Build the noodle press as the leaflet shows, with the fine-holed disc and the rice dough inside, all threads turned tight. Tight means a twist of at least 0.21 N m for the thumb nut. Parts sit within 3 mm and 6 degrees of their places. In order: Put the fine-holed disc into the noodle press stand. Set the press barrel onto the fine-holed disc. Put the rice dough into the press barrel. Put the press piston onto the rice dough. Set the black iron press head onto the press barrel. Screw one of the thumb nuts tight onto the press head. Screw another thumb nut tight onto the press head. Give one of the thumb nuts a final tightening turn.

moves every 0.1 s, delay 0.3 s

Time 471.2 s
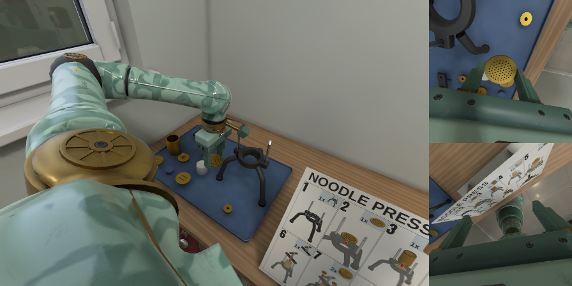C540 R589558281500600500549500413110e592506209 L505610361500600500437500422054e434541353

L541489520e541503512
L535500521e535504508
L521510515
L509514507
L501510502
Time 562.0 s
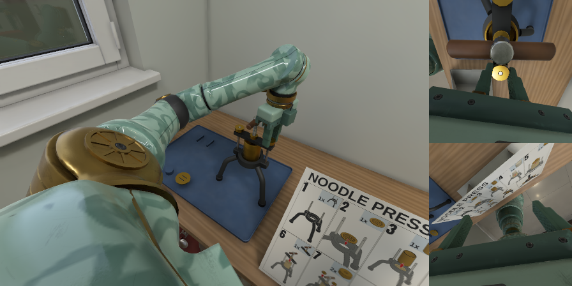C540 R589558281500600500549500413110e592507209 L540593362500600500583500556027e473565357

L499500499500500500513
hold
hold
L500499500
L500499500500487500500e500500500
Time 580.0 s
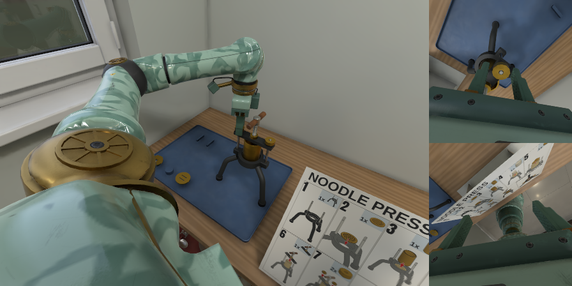C540 R589558281500600500549500413110e592506209 L521593378501600499524501597040e450544359

L466472500500486500500
L456477500500485500500
L450482501499485501500
L448486501499486501500
L447488501499486501500
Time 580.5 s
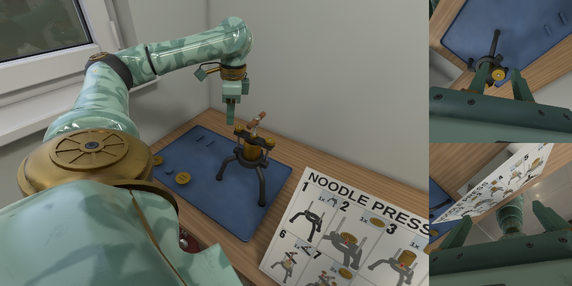C540 R589558281500600500549500413110e592506209 L508581378501600500504500600040e439540355

L450489500500487500500e465494476
L454490500500488500500
L465493500499491501500
L477495500499494501500
L489498500
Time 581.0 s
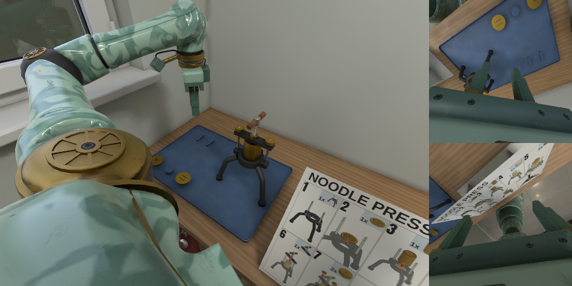C539 R589558281500600500549500413110e592507209 L482575379501600500480500598040e420536344

hold
hold
hold
L500499500500499500500
hold
hold
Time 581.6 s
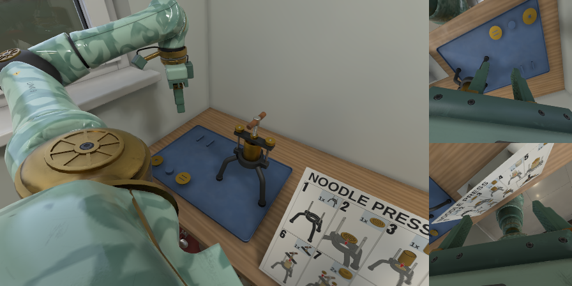C540 R589558281500600500549500413110e592507209 L476574379501600499475501597040e416535340

hold
hold
hold
hold
hold
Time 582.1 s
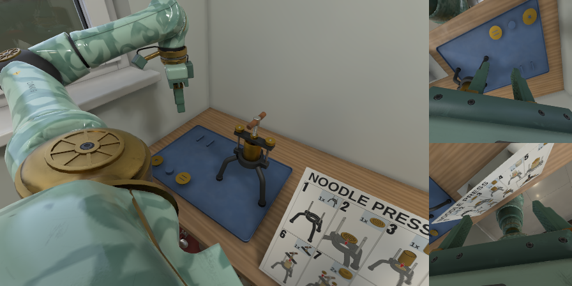C540 R589558281500600500549500413110e592507209 L476573379501600499474501597040e416535340

hold
hold
hold
hold
hold
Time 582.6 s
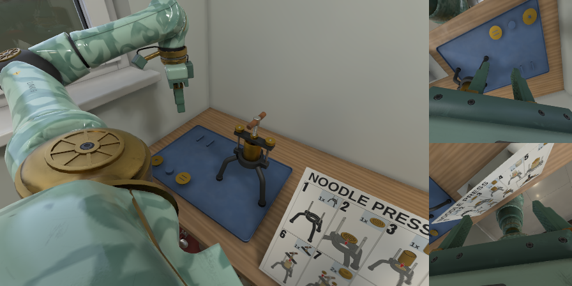C540 R589558281500600500549500413110e592507209 L476573379501600499474501597040e416535340

done
